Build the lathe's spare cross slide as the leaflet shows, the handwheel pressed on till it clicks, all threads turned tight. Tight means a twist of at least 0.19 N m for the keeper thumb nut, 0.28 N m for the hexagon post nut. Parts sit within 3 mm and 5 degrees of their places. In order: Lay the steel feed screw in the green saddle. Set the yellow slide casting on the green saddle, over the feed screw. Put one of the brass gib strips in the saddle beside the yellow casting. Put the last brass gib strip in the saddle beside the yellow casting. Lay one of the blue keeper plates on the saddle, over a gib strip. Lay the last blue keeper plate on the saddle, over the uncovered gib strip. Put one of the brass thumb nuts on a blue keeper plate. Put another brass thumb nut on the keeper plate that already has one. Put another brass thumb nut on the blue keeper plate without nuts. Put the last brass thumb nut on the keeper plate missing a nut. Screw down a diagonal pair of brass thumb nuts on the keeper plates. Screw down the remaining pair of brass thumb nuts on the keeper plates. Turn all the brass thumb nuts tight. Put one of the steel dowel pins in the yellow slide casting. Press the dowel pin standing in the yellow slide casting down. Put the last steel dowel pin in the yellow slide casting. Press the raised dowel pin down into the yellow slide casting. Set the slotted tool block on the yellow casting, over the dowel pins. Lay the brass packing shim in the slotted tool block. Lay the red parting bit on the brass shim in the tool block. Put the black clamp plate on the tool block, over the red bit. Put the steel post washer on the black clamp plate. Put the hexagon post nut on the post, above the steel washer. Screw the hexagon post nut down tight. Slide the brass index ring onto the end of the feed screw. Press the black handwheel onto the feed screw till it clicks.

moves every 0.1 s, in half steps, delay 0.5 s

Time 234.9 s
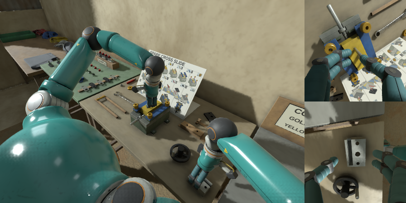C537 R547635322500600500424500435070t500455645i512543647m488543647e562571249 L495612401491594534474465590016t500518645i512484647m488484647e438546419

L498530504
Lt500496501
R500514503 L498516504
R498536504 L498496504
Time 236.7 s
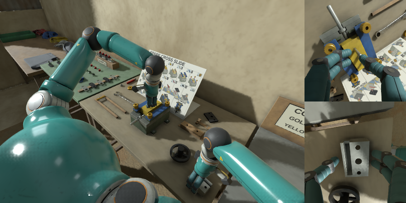C537 R546645322500600500423501436066t500458646i512541647m488541647e563574250 L495612401491594533474466590015t500517645i512484647m488484647e438546419

Rt500539481i500468488m500467488
R497482507500496500500 L492484506499500498500
R492454516500492500500t500540480i500465487m500465487 L480460517498496497500
R483432535502482499500 L456464534495492496500
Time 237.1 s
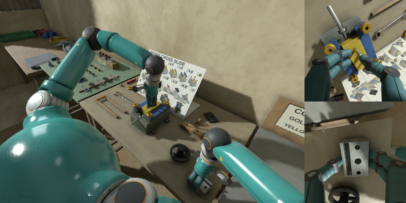C537 R546645322500600500423500436046t500468646i512532647m488532647e563574250 L495612401491594533474466590015t500517645i512484647m488484647e438546419

R473420554502470499500 L428488557493486493500
R465426567499464498500e521482586 L414516569490484493500
R461438575499460498500e517480599 L411534572490484493500
R460452578500458500500e511484601 L415542567490484493500
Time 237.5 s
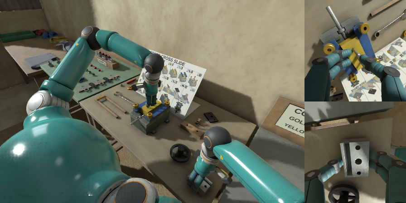C537 R546643323500600500424500435043t500471644i512531646m488531646e563574251 L494609402491594532473467590015t500517645i512484647m488484647e436546420

R460456581500458500500e505486605 L415544567489482495500
R458458582500456500500e497488606 L415544567489482495500
R457460583500456500500e489486601 L415544567491484494500
R457460583500456500500e483488599 L413544568491484494500
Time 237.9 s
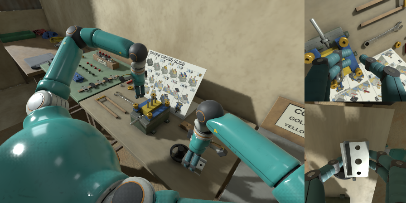C537 R539627335501600501441501419043t500471644i512531646m488531646e566571263 L478608414494596526462474589015t500517645i512484647m488484647e417547427

R458460582500456500500e475486595 L415544567491484494500
R458460582500456500500e468486592 L416544568489484495500
R458458582501456502500e463490589 L416542568490482497500
R458460582501456502500e457488583 L416544565490482497500
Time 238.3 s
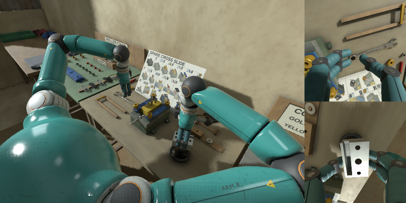C537 R530619354501600500471500404043t500471644i512531646m488531646e567568286 L459619428496598517450483585015t500517645i512484647m488484647e392557432

R458460582502456499500e448484582 L416544565490484497500
R457458583502456499500e440478578 L425542560492486496500
R457460583500456500500e432468569 L440540546493488497500
R458464585500454500500e425470567 L461530528497492500500
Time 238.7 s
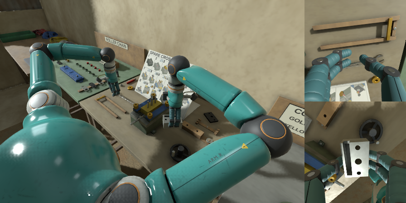C537 R522611370501600500501500400043t500471644i512531646m488531646e561565308 L442627441498600510440491580015t500517645i512484647m488484647e370566429

R458472585503454500500e425488567 L485512511
R460490578503458500500e429502562
R466512566500466500500e438512550 L502498499500500500500
R479514542502478499500
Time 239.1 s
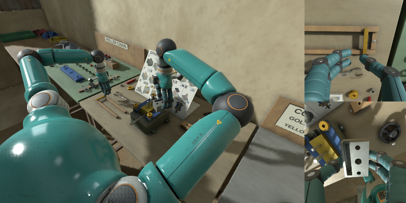C537 R511602391500600500539500408043t500471644i512531646m488531646e550562326 L423638456501600501430500571015t500517645i512484647m488484647e357572423

R493504517
hold
R502494496501500502500
hold
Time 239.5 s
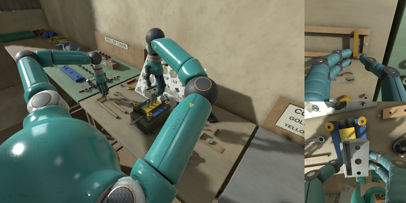C537 R502599406500600500564500423043t500471644i512531646m488531646e533560341 L419641459501600500428500569015t500517645i512484647m488484647e355573421

R500496500
hold
R499496498
R496498498499500498500
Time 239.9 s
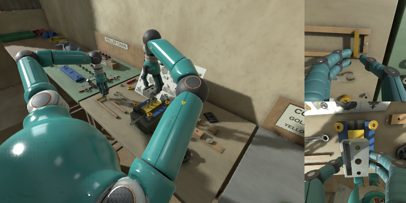C537 R500601412501600500571500430043t500471644i512531646m488531646e528561346 L420640458501600500428500569015t500517645i512484647m488484647e356572421

R495500496
R496504498500500497500
R499506498
R500506500
R500504500
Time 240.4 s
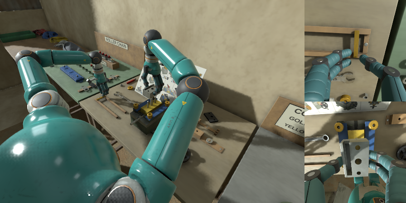C537 R500602412500600501571500430043t500471644i512531646m488531646e528561345 L420640458501600500428500569015t500517645i512484647m488484647e356572421

R499506498
R499506498
R500506500
R500504500
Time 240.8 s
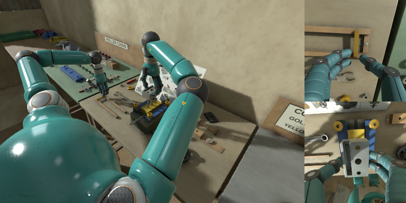C537 R499603412502600500571499430043t500471644i512531646m488531646e528562345 L420640458501600500428500570015t500517645i512484647m488484647e356572421

R499506498
R499506498
R500504500
R500504500
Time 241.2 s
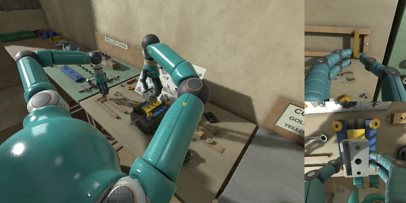C537 R499605412502600500571499430043t500471644i512531646m488531646e529563346 L420640458501600500428500570015t500517645i512484647m488484647e356572421

R500506500
R500506500
R500506500
R500506500
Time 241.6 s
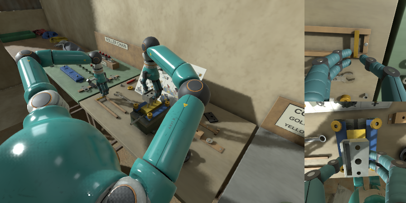C537 R499608412502600500571499430043t500471644i512531646m488531646e530564346 L420640458501600500428500570015t500517645i512484647m488484647e356572421

R500506500
R500506500
R500506500
R500506500
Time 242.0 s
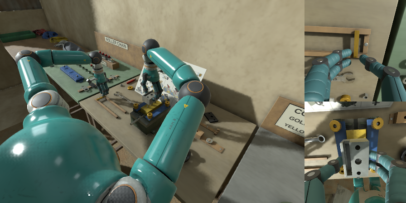C537 R499610412502600500572499430043t500471644i512531646m488531646e530566346 L420640458501600500428500570015t500517645i512484647m488484647e356572421

R500506500
R500506500
R500506500
R500506500
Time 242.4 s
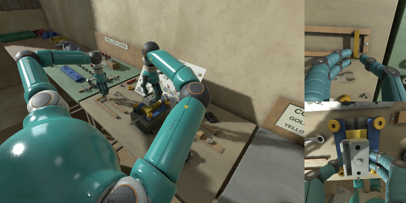C537 R499613412502600500572499430043t500471644i512531646m488531646e531567346 L420640458501600500428500570015t500517645i512484647m488484647e356572421

R500504500
R500504500
R502506499
R502506499
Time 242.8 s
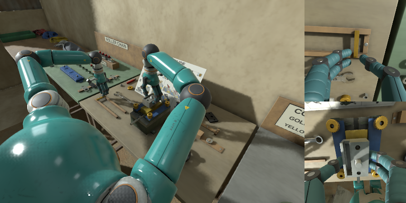C537 R499615412502600500571499430043t500471644i512531646m488531646e532568346 L420640458501600500428500570015t500517645i512484647m488484647e356572421

R500500500
hold
hold
R500496500
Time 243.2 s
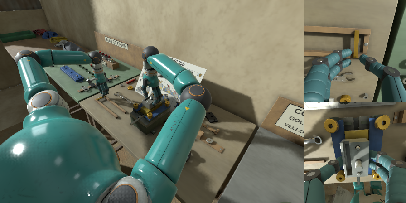C537 R499618412502600500571499430043t500471644i512531646m488531646e532569346 L420640458501600500428500569015t500517645i512484647m488484647e356572421

hold
hold
hold
hold
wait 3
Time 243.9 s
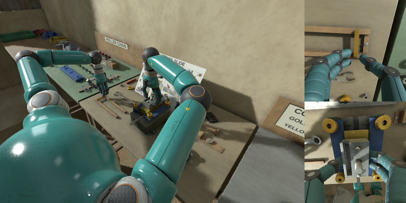C537 R499619412502600500571499430043t500471644i512531646m488531646e532570346 L420640458501600500428500570015t500517645i512484647m488484647e356572421

R500500500t500536484i500469489m500468488
Rt500517495i500485497m500485497
Rt500499500i500500501m500500501
Rt500498500i500502500m500502500
Rt500498500i500503500m500503500
Rt500497500i500503500m500503500
Rt500493500i500506500m500506500
Rt500493501i500505500
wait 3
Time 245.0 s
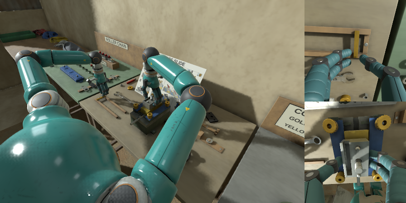C537 R499618412502600500571499430049t500467645i512533647m488533647e532570346 L419640458501600500428500569015t500517645i512484647m488484647e356572421

hold
Lt500501500i500499500m500499500
Lt500511504i500488503m500488503
Lt500531506i500468505m500468505
Lt500547502i500456502m500452502
Lt500545496i500457497m500454496
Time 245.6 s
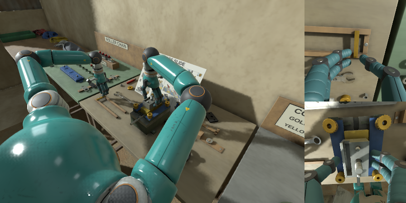C537 R499619412502600500571499430061t500460646i512539647m488539647e532570346 L419640458501600500428500570015t500517645i512484647m488484647e356572421

Lt500530494i500469495
hold
Lt500506498
hold
Lt500501500
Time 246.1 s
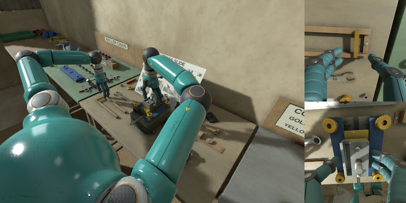C537 R499619412502600500571499430062t500460646i512539647m488539647e532570346 L419640458501600500428500570071t500545651i512457652m488456652e356572421

R500492500 Lt500494500i500505499m500506500
R502466499 Lt500487500i500511499m500513500
R511440492 Li500511500m500512500
R537430476 Lt500490500i500511500m500511500
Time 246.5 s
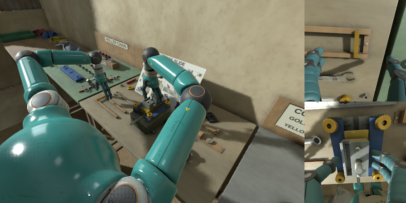C537 R499619412502600500571499430062t500460646i512539647m488539647e532570346 L419640458501600500428500570126t500574646i512427647m488427647e356572421

R565440463 L500498500t500493500i500512500m500512500
R585470451 L500498500t500494500i500511500m500512500
R595502444498500501500 Lt500495500i500511500m500512500
R597522442 Lt500494500i500511497m500512495
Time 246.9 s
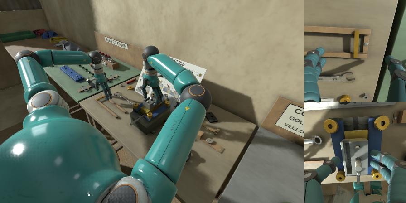C537 R499617412502600500571499430062t500460646i512539647m488539647e532568346 L420640458501600500428500570124t500572646i512430647m488431647e356573421

R598528444 Lt500493499i500511493m500512490
R596528445 L500498500t500491500i500513488m500513485
R593528445500500500500 Lt500491497i500512486m500511488
R595528444 Lt500491493i500511490m500510493
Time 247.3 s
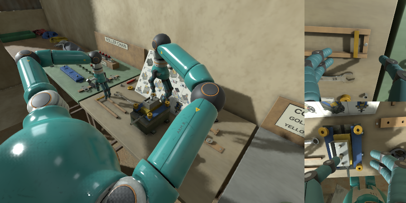C537 R512603404502600501571499430062t500460646i512539647m488539647e540563337 L419640458501600500428500570093t500558646i512447647m488448647e355572421

R595528444e537514429 Lt500491490i500510495m500510498
R596528445e530510432 L498500501t500488487i500510499m500511500
R591528449500500500500 Lt500489490i500507500m500505500
R574524456 Lt500491494i500505500m500505500
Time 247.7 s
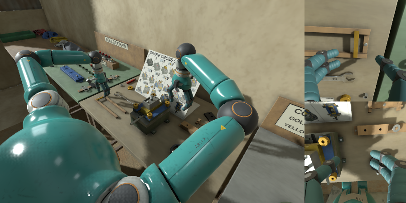C537 R534609392501600500571499430062t500460646i512539647m488539647e555568322 L419640458501600500428500570069t500550646i512462640m488465637e355573421

R555516467 L500500500t500493498i500504500
R530508483 Lt500494500
Lt500494500
Lt500495499i500502499m500502499
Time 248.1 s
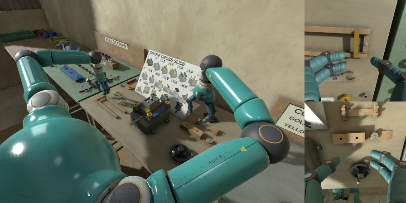C537 R553614381501600500571500430062t500460646i512539647m488539647e564571307 L419640458501600500428500570047t500539638i512473631m488475631e355572421

R498500501 Lt500499500i500501500m500501500
Lt500498499i500502499m500502499
Lt500499500i500500501m500499500
L499512498500498500500t500496499i500502499m500502499
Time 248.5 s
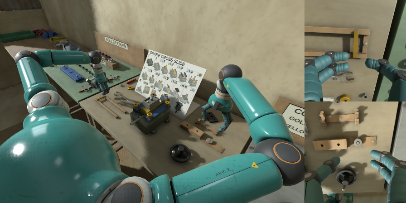C537 R568619372501600500572500430062t500460646i512539647m488539647e567574299 L419640458501600500428500570028t500526630i512481631m488482631e355573421

L496532495t500498501i500499501m500499501
L496538495
L498534497
L499522498m500499500
